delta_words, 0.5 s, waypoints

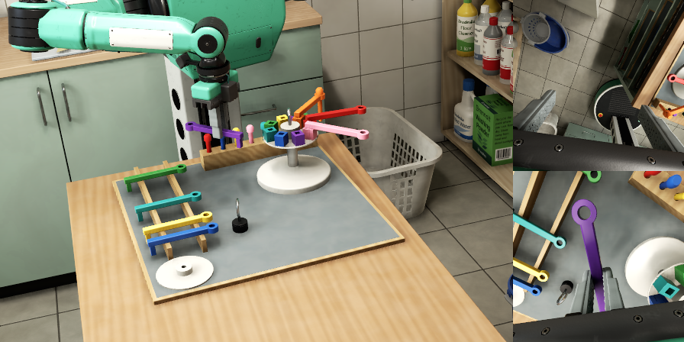R -146 761 1664, -1 100 -1, 52 1 85, 13. L 372 556 1897, 0 100 0, -90 0 -44, 110. Base. Camera 1794, -4 46 89, 100 9 0

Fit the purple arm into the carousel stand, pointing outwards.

R right 82 up 21 near 9 ccw 64 close 13 L right 0 tipaway 0 B500500500
